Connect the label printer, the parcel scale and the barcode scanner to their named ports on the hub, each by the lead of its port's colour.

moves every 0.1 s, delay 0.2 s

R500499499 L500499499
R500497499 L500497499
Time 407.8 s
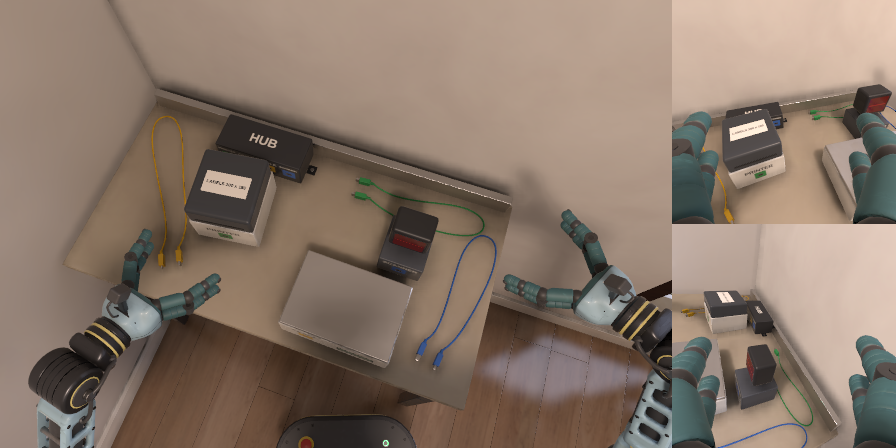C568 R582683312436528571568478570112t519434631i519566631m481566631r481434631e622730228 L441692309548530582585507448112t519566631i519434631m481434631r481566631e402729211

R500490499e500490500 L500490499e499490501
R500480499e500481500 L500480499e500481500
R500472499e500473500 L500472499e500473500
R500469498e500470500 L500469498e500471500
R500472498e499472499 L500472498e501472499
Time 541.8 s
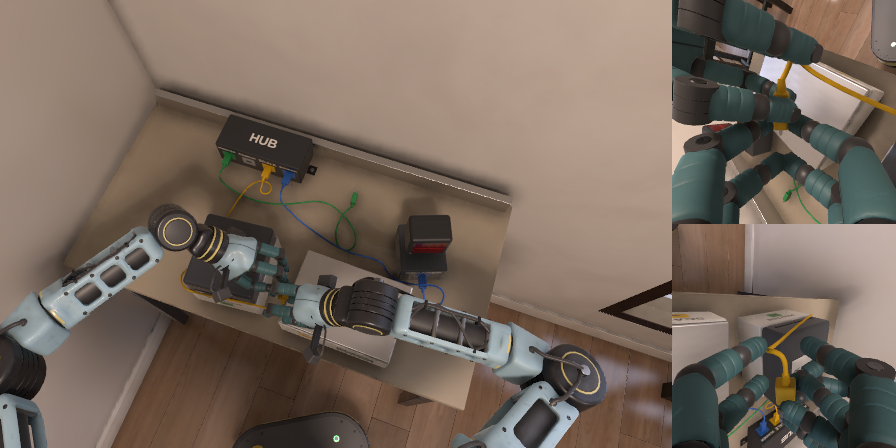C568 R480721299432571516430430513023t519480631i519519631m481520631r481480631e588696265 L479722313572567481430571488005t519508630i519487631m481495628r481505628e388680266

Rt500505500m500495500r500505500
Rt500505500i500495500m500501500r500505500
Rt500505500i500495500m500501500r500505500
Rt500506500r500505500
Rt500506500i500495500r500499500
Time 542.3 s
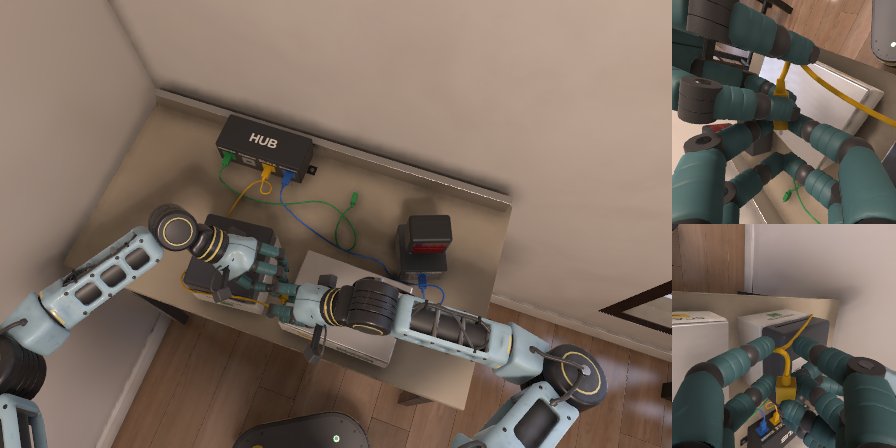C568 R480721299432571516430430513010t519486631i519513631m481518632r481486631e588696265 L479722313572567481430571488005t519508630i519487631m481495628r481505628e388680266

Rt500506499i500495500r500499499
Rt500507499i500495500
Rt500507499i500495500
Ri500494499
Rt500502499r500499501
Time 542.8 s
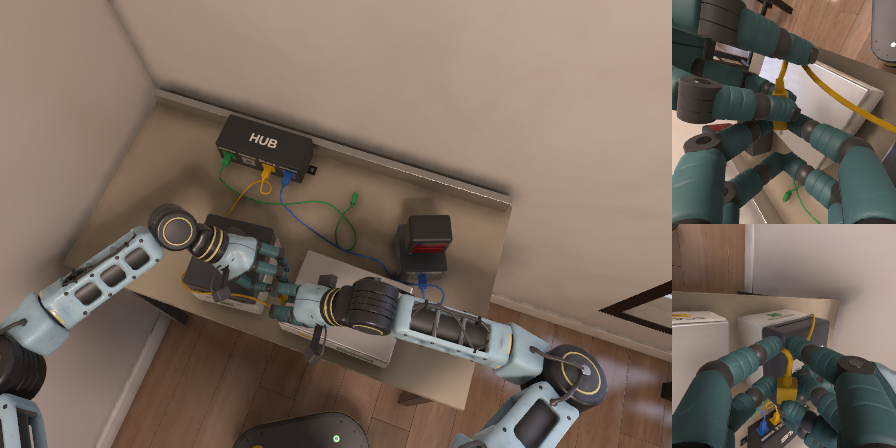C568 R480721299432571516430430513000t519492633i519509632m481519632r481486631e588696265 L479722313572567481430571487005t519508630i519487631m481495628r481505628e388680266

Rt500511495i500487494m500487495r500511496
Rt500525485i500467478m500466482r500531482
Rt500535474i500455458m500453464r500544464
Rt500536470i500454452m500452458r500546458
Ri500455454m500453459
Rt500534472
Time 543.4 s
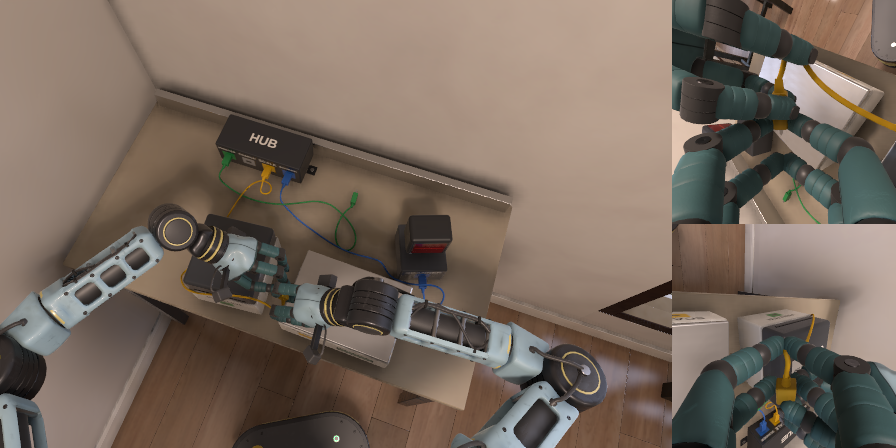C568 R480721299432571516430430513000t519495631i519505631m481514630r481488630e588696265 L479722313572567481430571487005t519508630i519487631m481495628r481505628e388680266

Rt499533474
Rr500545459
hold
Lt499480489i501534478
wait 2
Lt500489495i501519491m500513493r500487493
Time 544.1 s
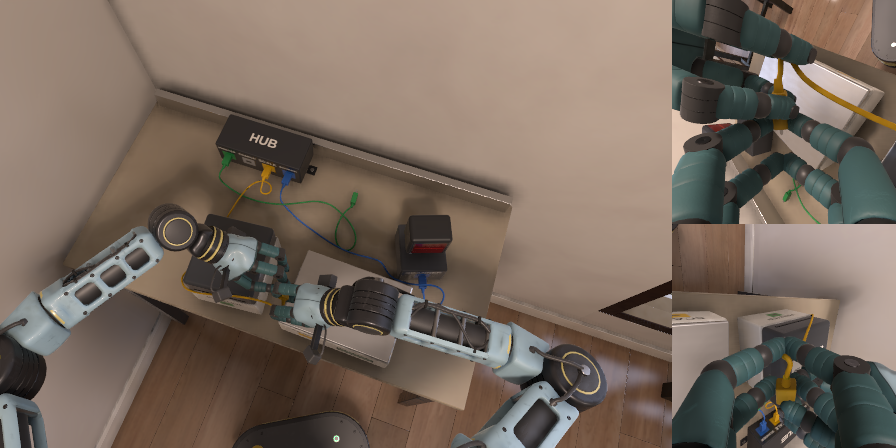C568 R480721299432571516430430513000t518496630i519505630m481514630r481489630e588696265 L479722313572567481430571487005t519508630i519487631m481495628r481505628e388680266

Lt501500500i500500501m500501500r500501500
Lt500502500i500498500m500498500r500502500
Lt500504500i500496500m500496500r500504500
Lt500511500i500491499m500489501r500510501
Lt500512500i500490499m500488502r500511502
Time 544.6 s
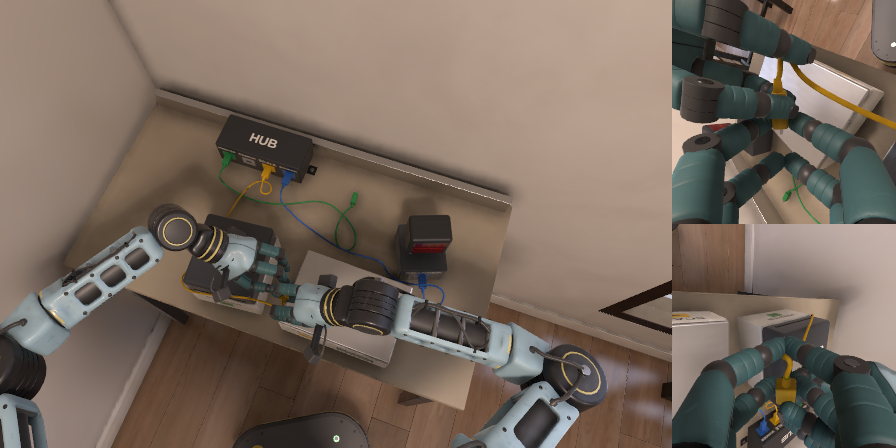C568 R480721299432571516430430513000t518496630i519505630m481514630r481489630e588696265 L479722313572567481430571487011t519511631i519484631m481492628r481508628e388680266

Lt499509500i500495500m500489502r500511502
Li500499500
Li500502500m500496501r500505501
hold
hold
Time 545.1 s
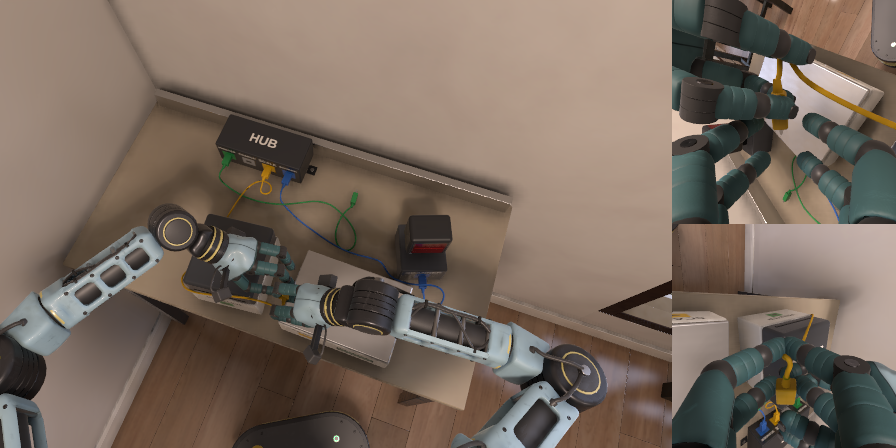C568 R480721299432571516430430513000t518496630i519505630m481514630r481489630e588696265 L479722313572567481430571487029t518522631i519477631m481479631r481521631e388680266

Lm500499500
L497497501m500499500
L492493506e500493501
R500498496500500498500 L486487510e499491501
R501495491500501495500 L480483512
R494501485500503490500 L476478513
R481515480500505483500 L471474513
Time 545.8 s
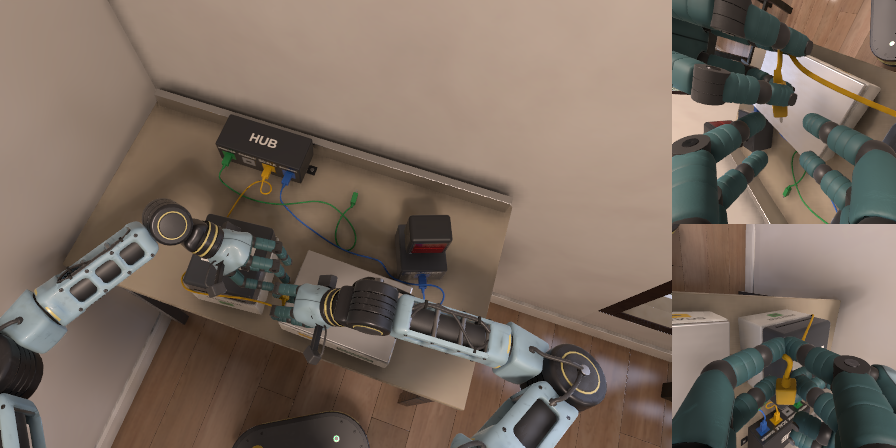C568 R480721299433573516429431514000t518496630i519505630m481514630r481489630e588696265 L475719316572567481430571487029t518522631i519478631m481478631r481522631e387678266

R473530475500507477500 L479481511496494501500t500496500i500504500m500505500r500496500
R475539472500508473500 L497497507488483502500
R485543468501509471500 L516513503481473503500i500504500
R498545465501509471500 L529522500477467504500t500496500i500504500m500504500r500496500e505501502
R508546463501509471500 L533525499476465504500t501500500i500501500m500501500r500499500e508500504
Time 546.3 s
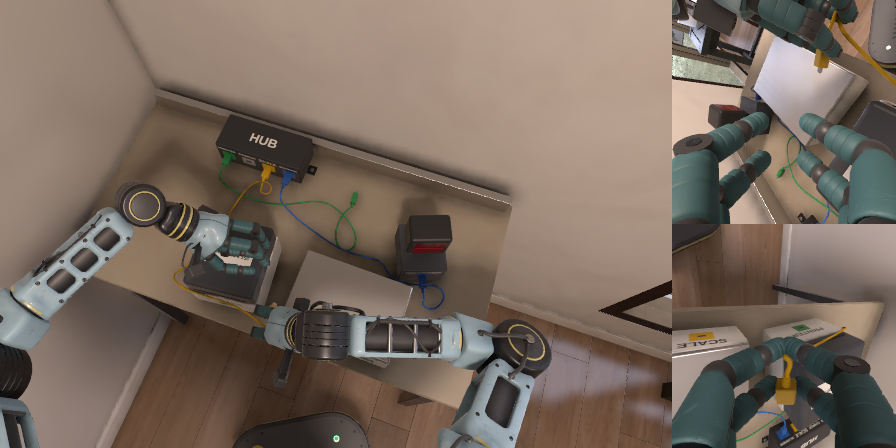C568 R473733289460589521413456521000t518496630i519505630m481514630r481489630e568706277 L470715320573567485432567470022t518519631i519481631m481482631r481518631e386676266

R515547462500509470500 L534525499476464504500t500494498i500509497m500510497r500491497e512496507
R516547466500508472500e462509508 L533526500476464504500t500498500i500502500m500501500r500498500
R515546473499507477500e470500511 L532526500476464505500t500493498i500512496m500512496r500489496
R512544484500505484500e481495510 L532526500476464505500t500501502i500498502m500497502r500502502
R509542495499503491500e494498503 L533525500476464505500t500495498i500510496m500509496r500491496
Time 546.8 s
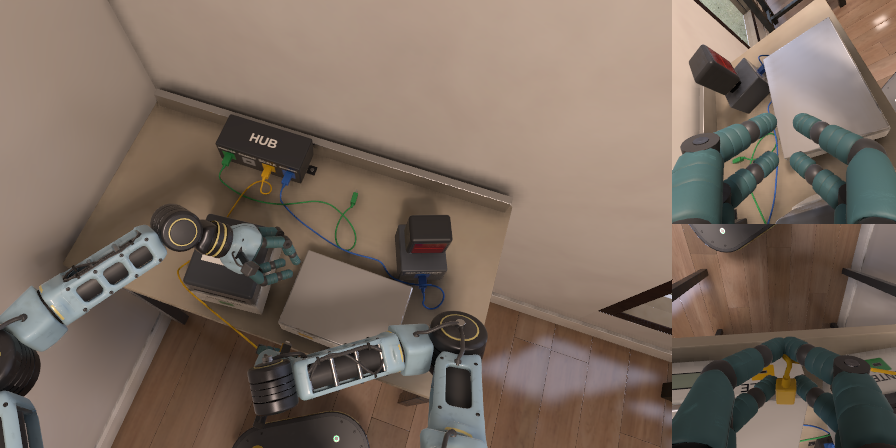C568 R479753275501597525406492532000t518496630i519505630m481514630r481489630e551711281 L484725321573568498457544421010t519514630i519487630m481489630r481512629e390674268

R506533501 L533525500476463504500t500503501i500495502m500494502r500505502
R504520502 L531524500476463504500t500502501
L528524500479467504500
L524526499482473504500
R500500499 L518527500488481503500
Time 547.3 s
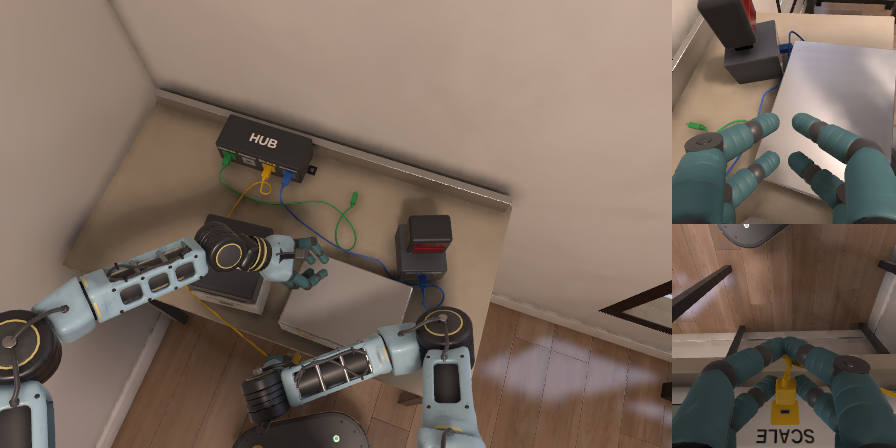C568 R481765274509597524406500535000t518496630i519505630m481514630r481489630e550711281 L496736322567574509503510401012t519515631i519487630m481487631r481513630e403669273

L511529499
L505524499
hold
hold
hold
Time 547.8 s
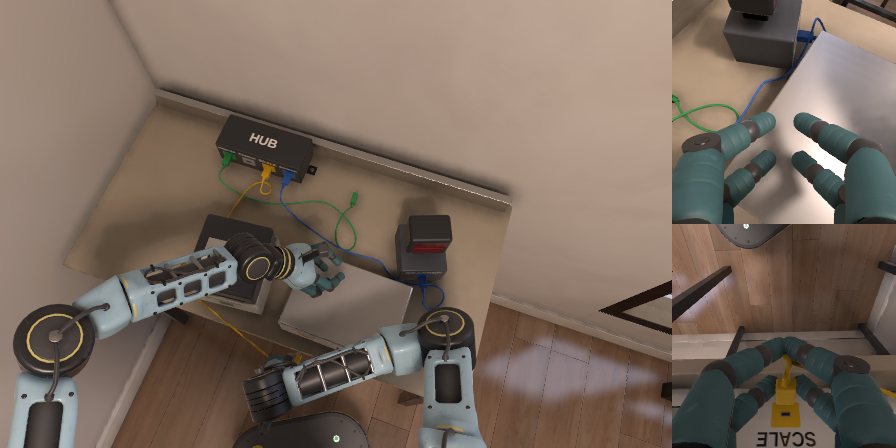C568 R481766274509597524406500534000t518496630i519505630m481514630r481489630e550711281 L501747322563577512519500402014t519515631i519486631m481486631r481515631e411672274

L500500498
hold
L500500499
L500502499
L499505499
L499507499
L499508499
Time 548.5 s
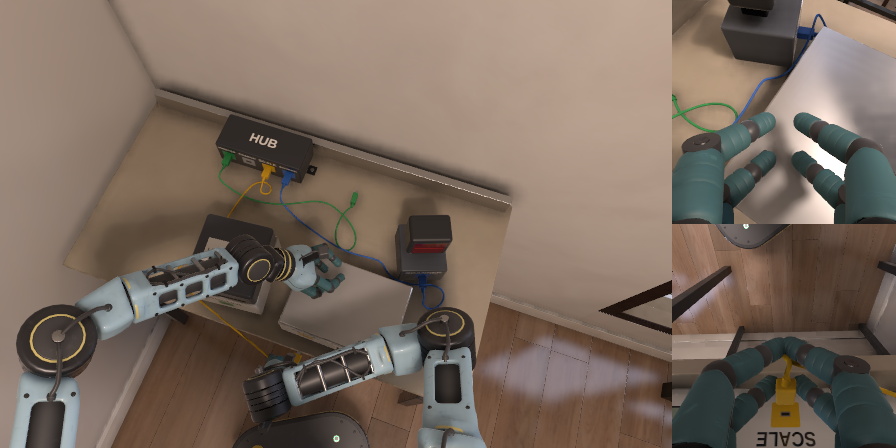C568 R481766274509597524406500534000t518496630i519505630m481514630r481489630e550711281 L501747322563577512519500402014t519515631i519485631m481486631r481515631e411672274

L500508499
L500510498
Lm500499501r500501501
L500511499m500499501
L500511499499500500500m500499501
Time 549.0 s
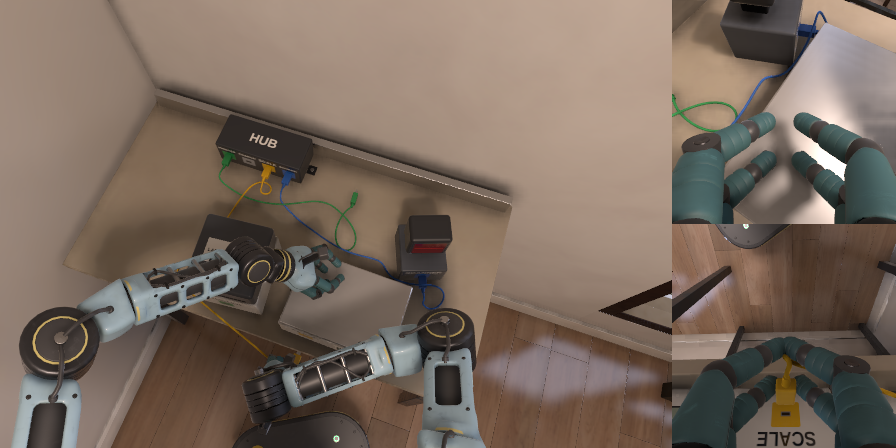C568 R481765274509597524406500534000t518496630i519505630m481514630r481489630e550711281 L501749322563576513519501402014t519515631i519485631m481486630r481514630e411674274

Lr500501502
hold
Lm500498502r500502502
hold
Lr500502502
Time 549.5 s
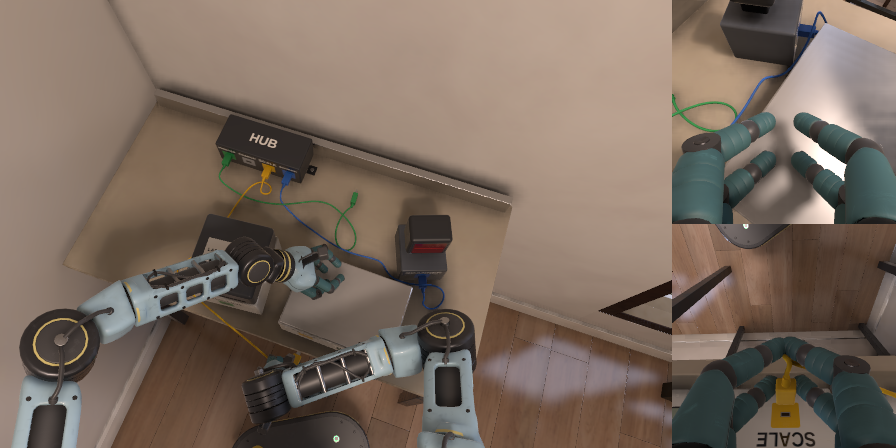C568 R481766274509597524406500534000t518496630i519505630m481514630r481489630e550711281 L501749322563576513519500402014t519515631i519485631m481486631r481514630e411674274

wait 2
R503502507502499498500 Lr500502502
R505504513504499497500 Lm500497502r500503503
R508506518506498496500
R508507518506499496500 L500511499
R506505513505499497500 L500511499
hold
Lr500504502
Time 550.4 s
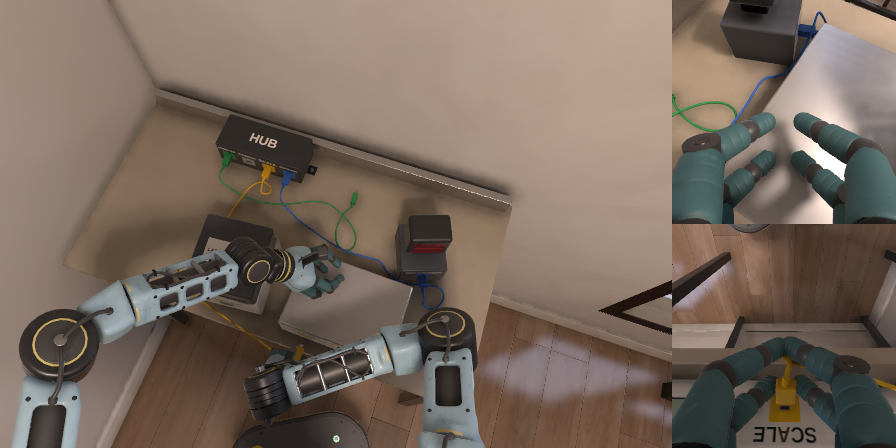C568 R483767279513594530406502533000t518496630i519505630m481514630r481489630e550710282 L501749322563576513519500402014t519515631i519485631m481485631r481514631e411674274

R501500501 Lr500505502
hold
Lm500497502
Lr500505502
hold
R501501501 Lr500505502
Lm500496501
Lr500505502
R500501501 Lm500495501
Lm500495502r500506503
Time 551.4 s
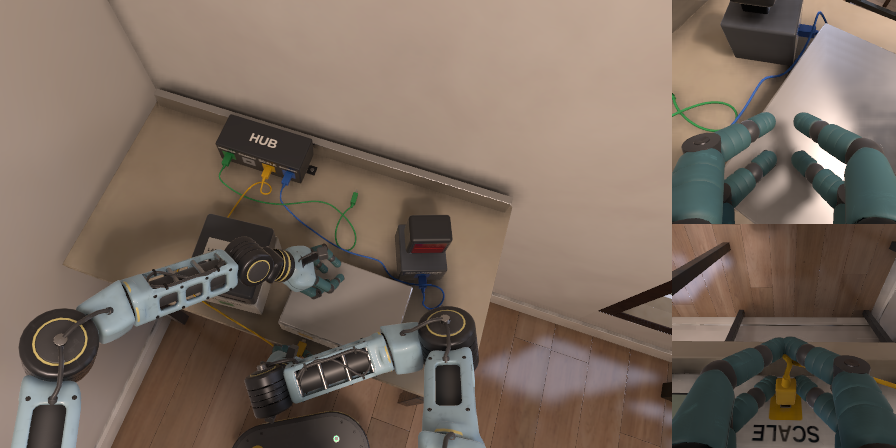C568 R484768281513594532406502533000t518496630i519505630m481514630r481489630e550710282 L501749322563576513519500402014t519515631i519485631m481485631r481514631e411674274

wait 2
R501500502 Lr500507503
R501499504
R502499505 Lm500495502
R502500506 Lr500508503
R502500506
R502500506
